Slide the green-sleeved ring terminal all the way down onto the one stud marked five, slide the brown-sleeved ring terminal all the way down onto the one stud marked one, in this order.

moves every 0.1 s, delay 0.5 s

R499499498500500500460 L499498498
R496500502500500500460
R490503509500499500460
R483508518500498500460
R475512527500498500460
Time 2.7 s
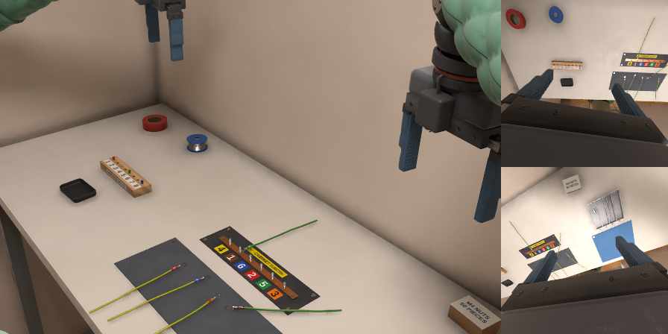C530 R556586389500600500546500411110e543544263 L462583505500600500546500411110e348578522

R469516534500498500465
R465519538501497500500e502511542
R464521539501497500500
R464521539501497500500
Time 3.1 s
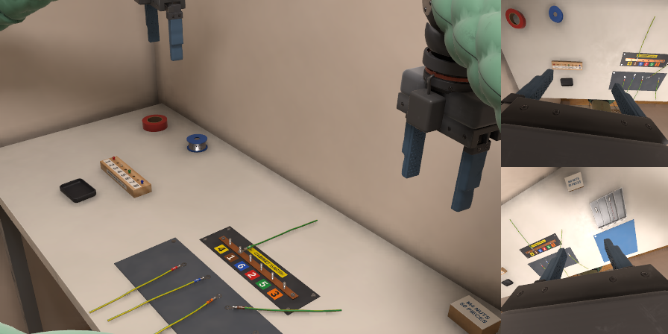C530 R553588392500600500547500412060e543545265 L462583505500600500546500411110e348578522

R464524538500497500500
R465525538500497500500e495516547
R465527538501497500500e493516548
R466528537501497500500e491518547
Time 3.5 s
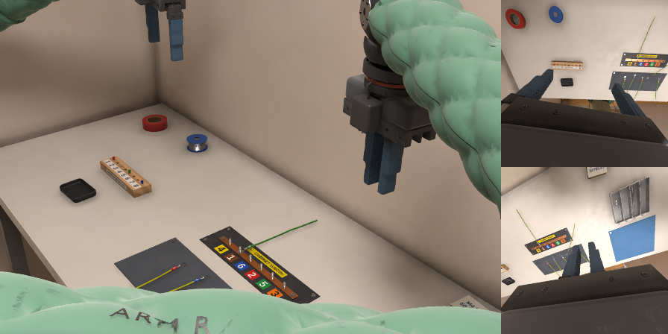C530 R540596407500600500550500413016e544549279 L462583505500600500546500411110e348578522

R467531535501497500500
R469533534501497500500
R471538532500497500500 L500498498
R473541529500497499500
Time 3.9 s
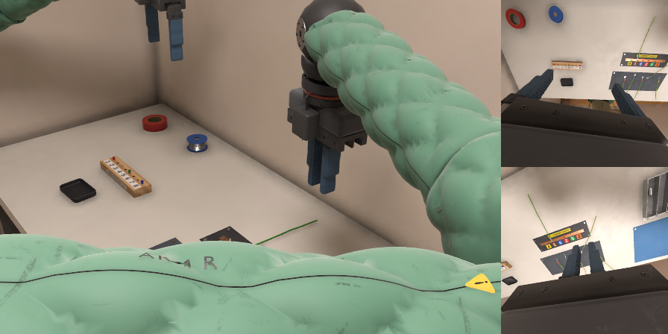C530 R524607425500600499554500416016e543555297 L462583505500600500546500411110e348578522

R478540523501497499500e486522530
R483540517501497500500e487521523
R490534510501498500500
R492530505501498500500
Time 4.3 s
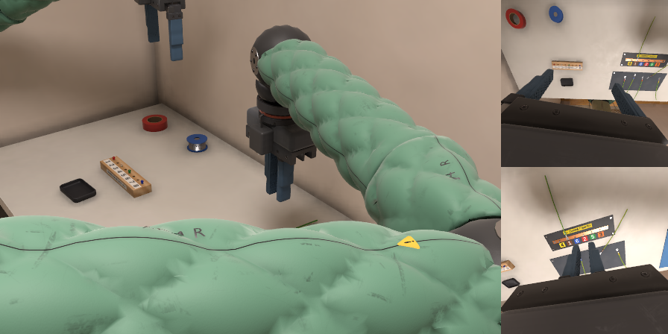C530 R510622441500600499558500418016e539563315 L462583505500600500546500411110e348578522

R497522502501498500500
R498515500
R499508500
hold
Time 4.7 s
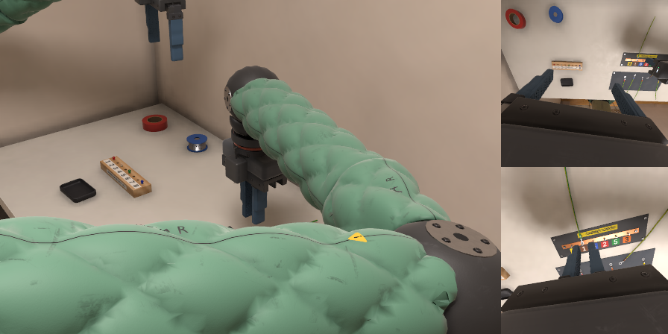C530 R502640451500600499561500421016e533572327 L462583505500600500546500411110e348579522

hold
hold
hold
R500498498
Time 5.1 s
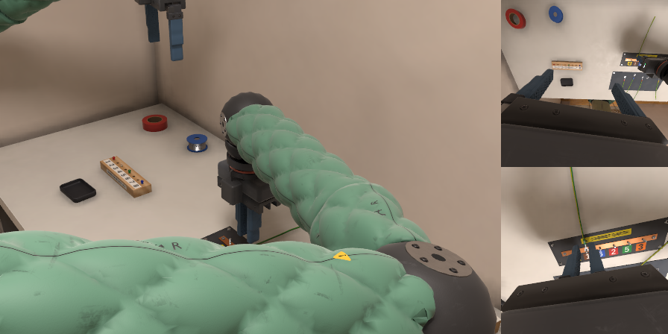C530 R500649452500600500563500422016e531578329 L462583505500600500546500411110e348578522

R500497497
hold
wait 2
R499503499
R499507499500501500500
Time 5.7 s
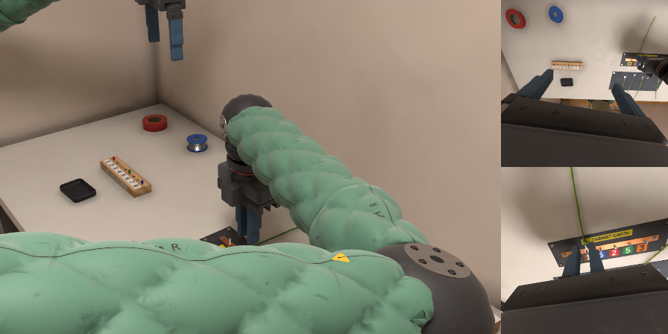C530 R501649452500600500563500422016e531579329 L462583505500600500546500411110e348578522

R499510499500502500500
R499510499
R499508498
R500504499e497502507
R500500499
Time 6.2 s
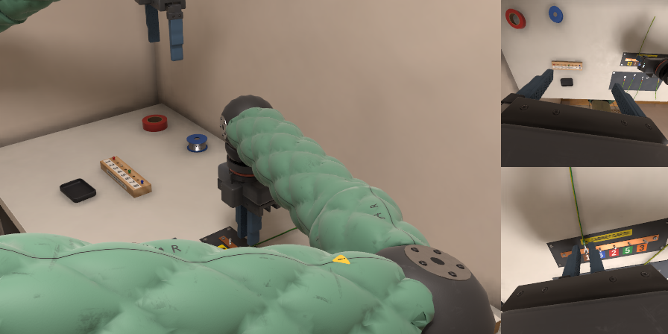C530 R500650452500600500563500422016e531579329 L462583505500600500546500411110e348578522

hold
hold
R499499499500500500484
hold
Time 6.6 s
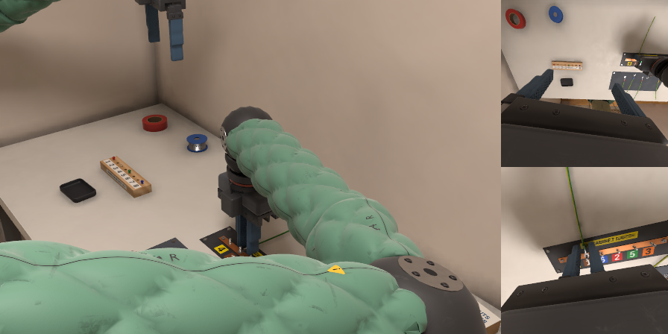C530 R500655451500600500561500421016e530581329 L462583505500600500546500411110e348578522

hold
hold
hold
hold
R500495499
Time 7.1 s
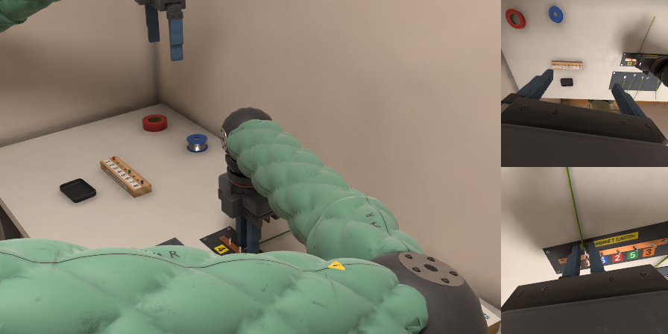C530 R500655452500600500561500421013e530581330 L462583505500600500546500411110e348579522

R500492499
R499489499
R499486499
R499484499
R501485497
R507487489500500499500
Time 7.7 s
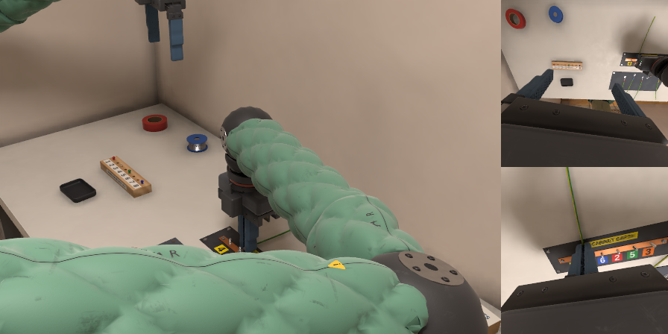C530 R501654452500600500561500421003e530581330 L462583505500600500546500411110e348579522

R514489481501500499500
R521494472502500498500e510495474
R524500467502500497500e510496470
R522505470502500497500e507501472
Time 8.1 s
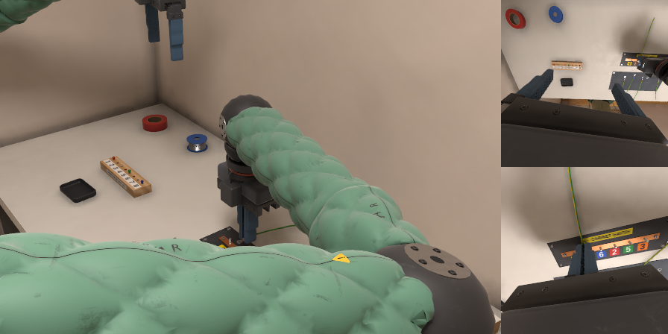C530 R500649452500600500561500421003e531579329 L462583505500600500546500411110e348579522

R516509478502500498500e503505480
R509510487
R504508493500500499500 L499499500
R501504497
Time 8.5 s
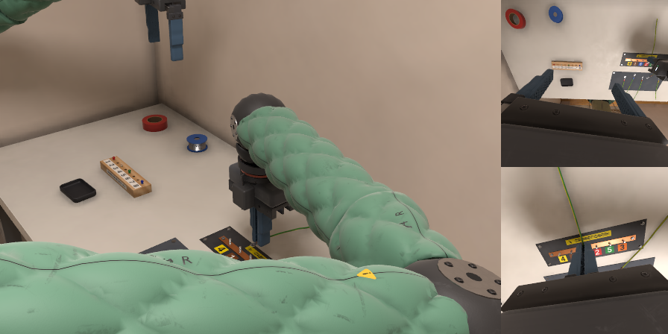C530 R507646443503600502561500421003e534576321 L462583505500600500546500411110e348579522

hold
hold
hold
hold
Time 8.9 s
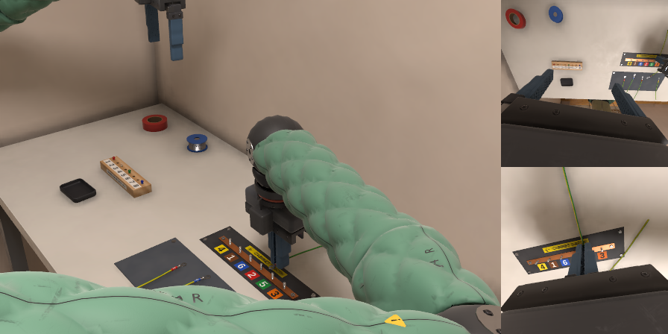C530 R514650435505600504561500421003e537576310 L462583505500600500546500411110e348579522

R499499499
R499500499
R499501499
R500501499 L500498498
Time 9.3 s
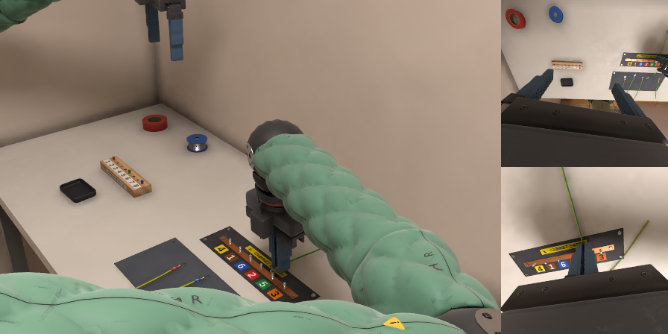C530 R514651434505600504561500421003e537577310 L462583505500600500546500411110e348579522

R500501499501500500500
hold
hold
hold
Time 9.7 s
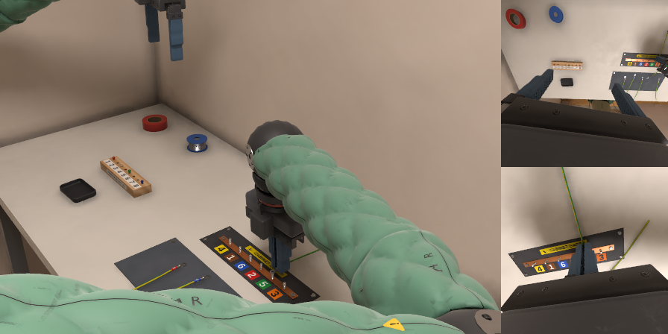C530 R514651434505600504562500421003e537577310 L462583505500600500546500411110e348579522

R499500499
R500502499
R500503498
R499503498
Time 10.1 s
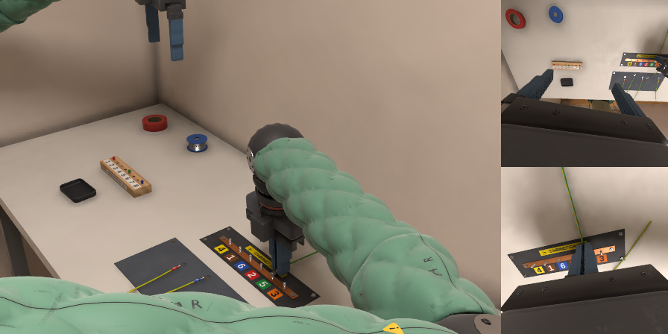C530 R514652434505600505562500421003e537578309 L462583505500600500546500411110e348579522

R499503499
hold
hold
R500499498
hold
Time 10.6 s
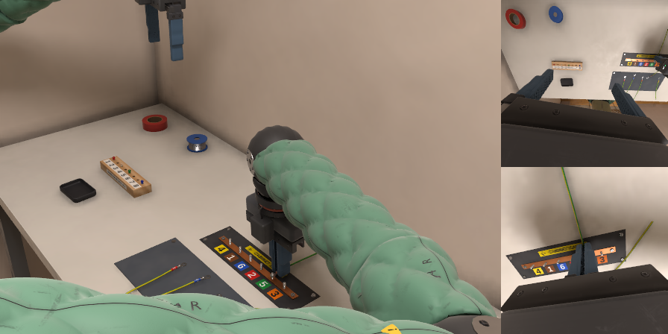C530 R514653434505600505562500421003e536578309 L462583505500600500546500411110e348579522

hold
R500499499500500500513
hold
hold
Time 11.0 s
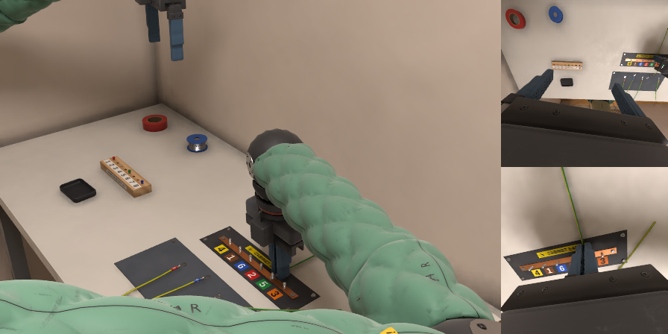C530 R514654435505600505562500421003e536579309 L462583505500600500546500411110e348579522

hold
R499498499
hold
hold
hold
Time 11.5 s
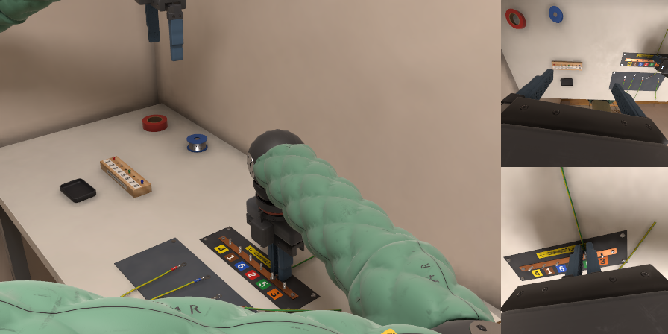C530 R514655434505600505561500421016e536579309 L462583505500600500546500411110e348579522

hold
R500495498
R500490498
R499485499
R498481498
R495480493500504500500
R490481486499510500500e502494497
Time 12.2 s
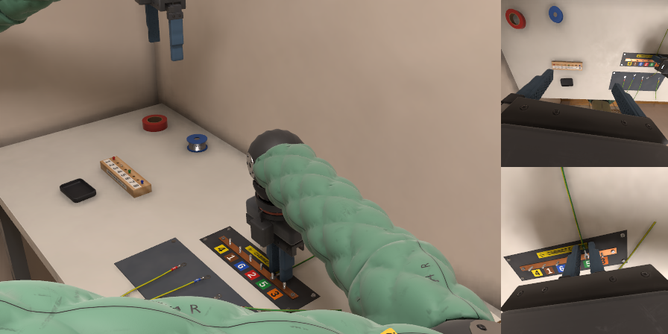C530 R514654434505600505561500421016e536579309 L462583505500600500546500411110e348579522

R481486477499518502500e501501491
R475492470499526503500e500509485
R474500467499530503500
R477503471499530503500
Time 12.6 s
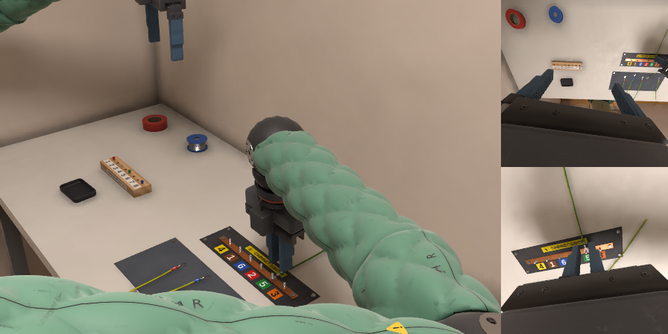C530 R514648434505600505561500421016e537577309 L462583505500600500546500411110e348579522

R481508477499526503500
R486510483499521502500
R491510490500515501500 L499499499
R495507496500509501500
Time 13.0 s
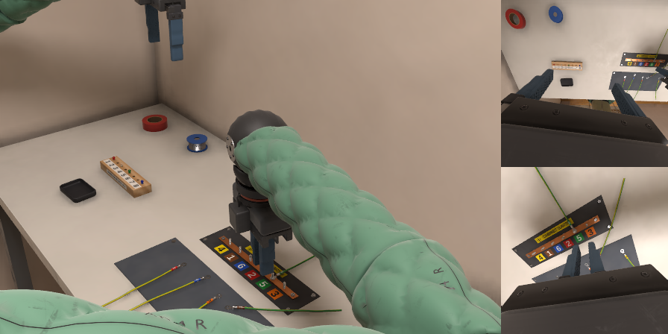C530 R505644424504600502534500406016e538576303 L462583505500600500546500411110e348579522

R498504498e499502502
hold
hold
R499499498
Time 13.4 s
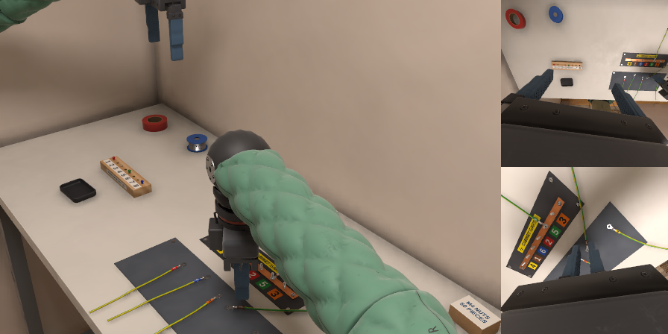C530 R498648415501600500498500400016e536584295 L462583505500600500546500411110e348579522

hold
hold
R500503499500501500500
R499507499500502500500
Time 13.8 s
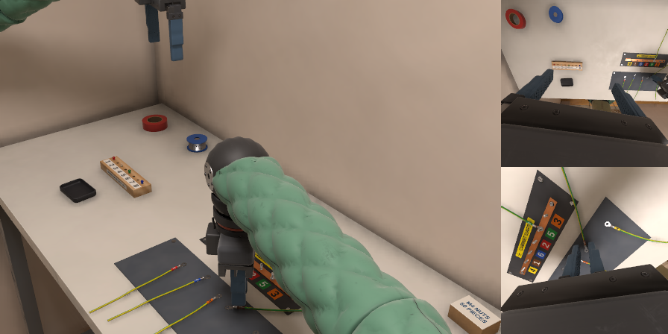C530 R497649415500600500493500400016e536585295 L462583505500600500546500411110e348578522

R499510499
R500509499501501500500
R500506499
R499503498
R499501499
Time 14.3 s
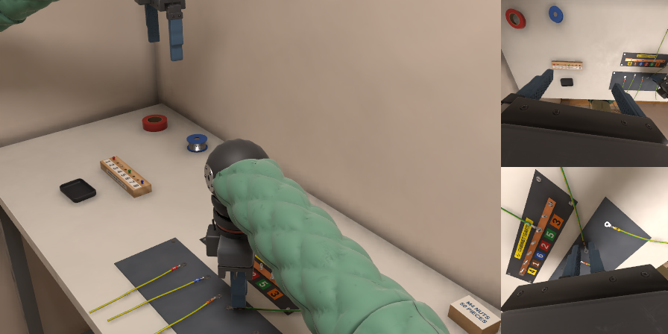C530 R497651415500600500492500400016e536586295 L462583505500600500546500411110e348578522

hold
R500499499500500500483
hold
hold
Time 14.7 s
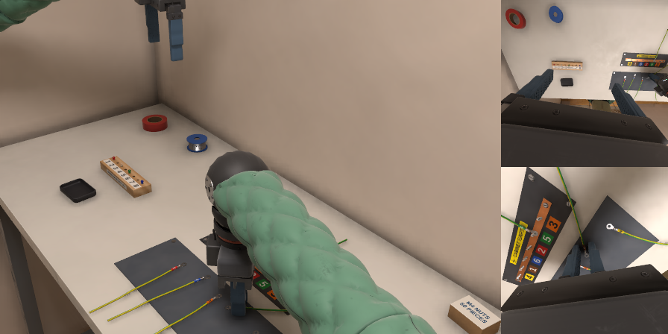C530 R497654415500600500491500400016e535588294 L462583505500600500546500411110e348579522

hold
hold
hold
hold
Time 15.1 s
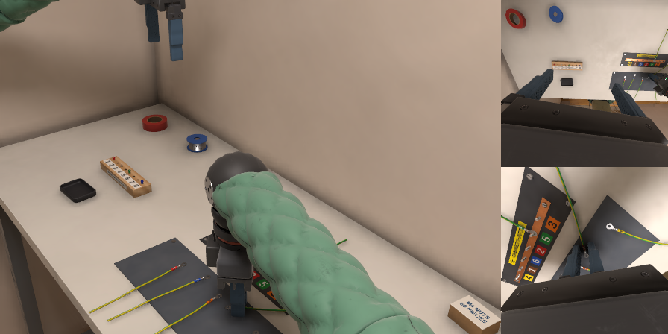C530 R497655415500600500491500400005e535588294 L462583505500600500546500411110e348579522

hold
R499500499
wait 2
R499497499
R499492499
R499481499
R499471501500499500500
R500461509500494500500e506480515
R502456520500487500500e506474526
R503466537500476500500e502476542
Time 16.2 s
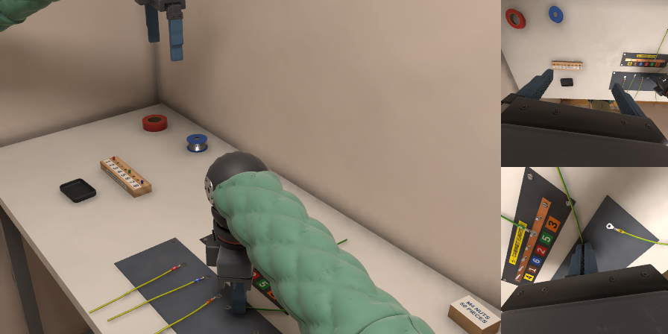C530 R497654415500600500491500400003e535588294 L462583505500600500546500411110e348579522

R504480551500466500500
R505492559500463499500
R506503558500465499500
R504517543501475500500
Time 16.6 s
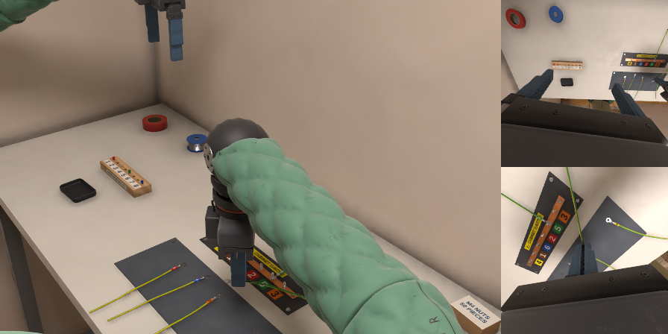C530 R497641418500600500497500400003e537583296 L462583505500600500546500411110e348579522

R503527530501485500500
R502530513501493499500e490513517 L500497497
R500528502e493512509
R499520498
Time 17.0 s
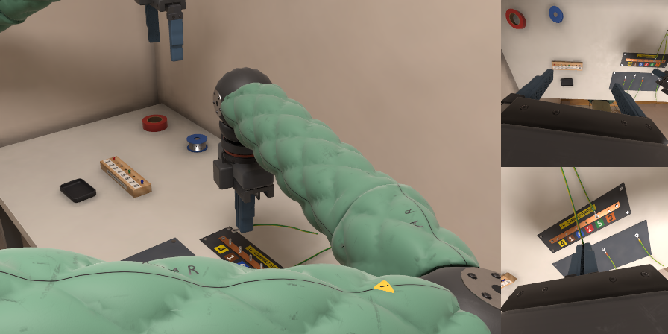C530 R499634440500600499544499410003e536574317 L462583506500600500546500411110e348579522

R499513498
R500506499 L499498499
hold
R499499499
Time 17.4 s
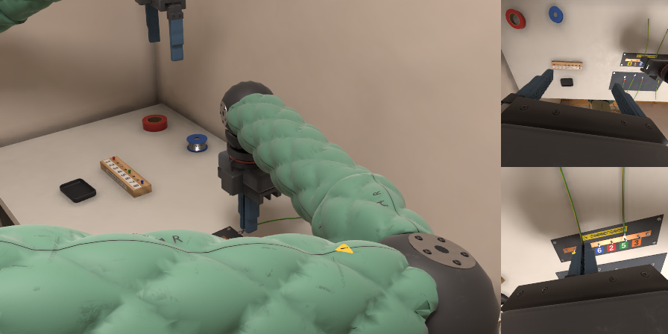C530 R501646452500600499562499422003e531576330 L462583505500600500546500411110e348578522

hold
hold
hold
R500498498
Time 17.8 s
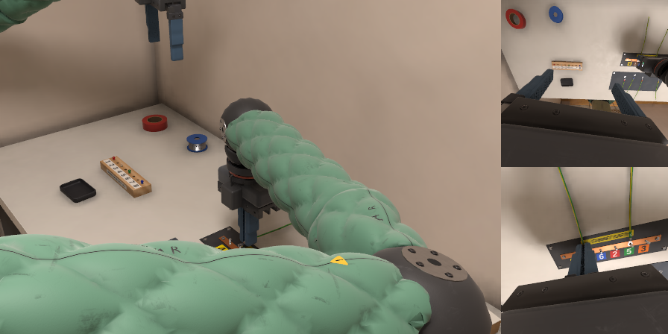C530 R501651452500600500562500422003e530579330 L462583505500600500546500411110e348579522

hold
hold
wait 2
R499499499
R499500499
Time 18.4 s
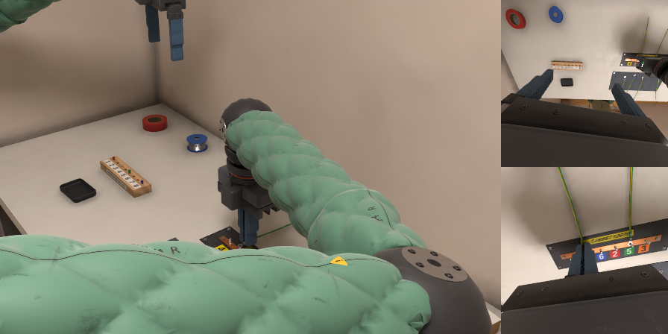C530 R501651452500600500562500421003e530580330 L462583505500600500546500411110e348579522

hold
R500500498
R500501498
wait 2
R499500499
hold
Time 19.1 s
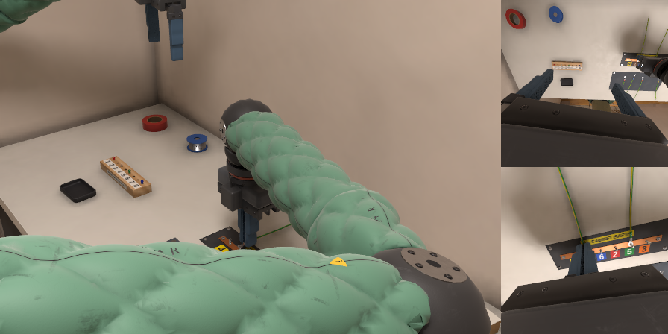C530 R501652452500600500562500421003e530580330 L462583505500600500546500411110e348579522

hold
R500499499
hold
hold
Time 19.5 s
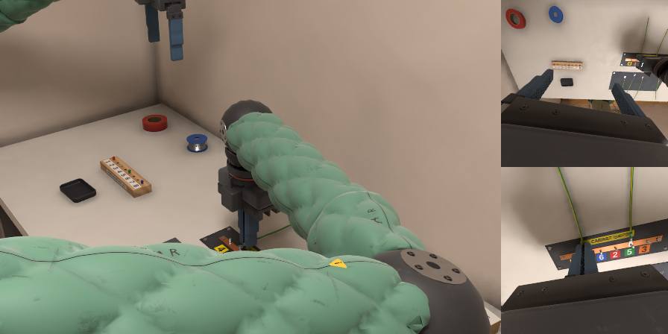C530 R501652452500600500562500421003e530580329 L462583505500600500546500411110e348579522

hold
R500500499
R500502499
R500503499
R500503499
R499502499
R499501499
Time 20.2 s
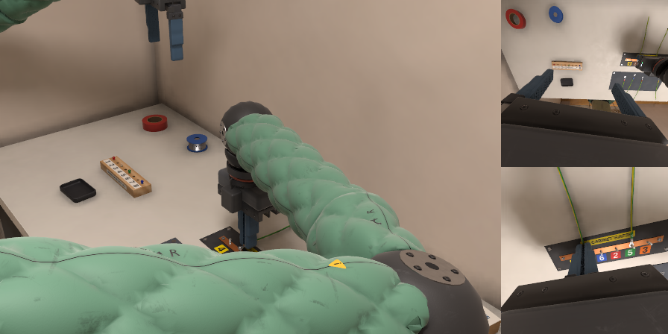C530 R501652452500600500562500421003e530580330 L462583505500600500546500411110e348579522

hold
hold
R500499499501500500513
hold
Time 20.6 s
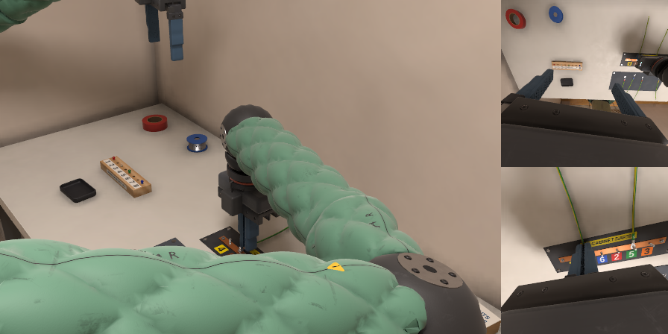C530 R501654452500600499562500421003e530581330 L462583505500600500546500411110e348579522

hold
hold
R499495498
R499491498
R500483499
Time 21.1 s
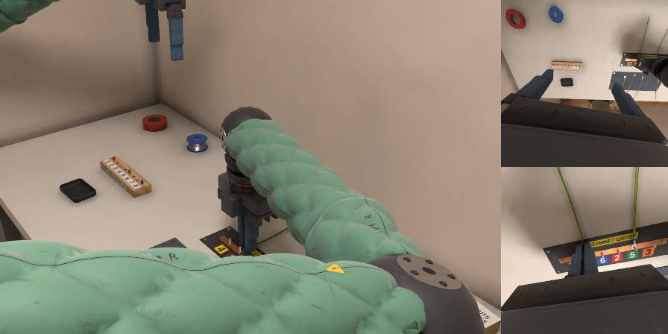C530 R500655452500600500562500421009e530582329 L462583505500600500546500411110e348579522

R500474499
R499466499500500500540e503484506
R499462499500500500540
R500464499500500500540
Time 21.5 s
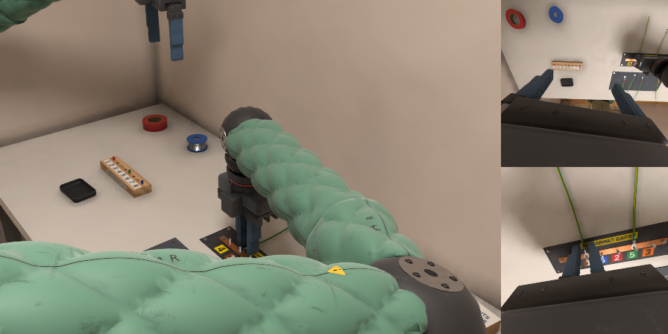C530 R500654452500600500562500421016e530582329 L462583505500600500546500411110e348579522

R500472498500500500531
R500481498
hold
hold
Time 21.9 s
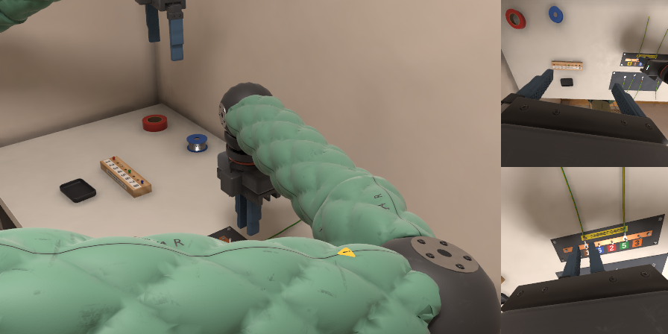C530 R500642452500600501562500421018e531577329 L462583505500600500546500411110e348579522

hold
R499498499
hold
R499498499
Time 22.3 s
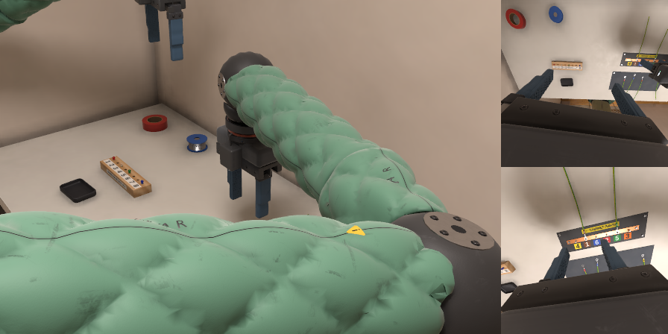C530 R501632452500600501562500422060e533571329 L462583505500600500546500411110e348579522

hold
hold
hold
hold
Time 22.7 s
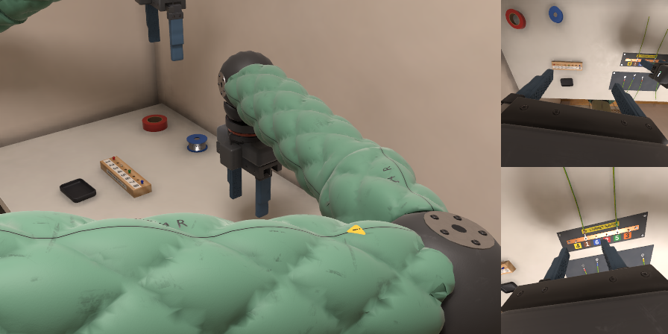C530 R501632452500600500562500422060e533571329 L462583505500600500546500411110e348579522

R499498499
hold
hold
hold
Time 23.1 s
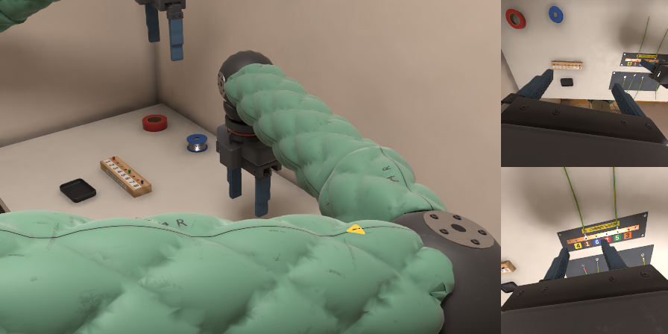C530 R500632452500600500562500422060e533571329 L462583505500600500546500411110e348579522

done
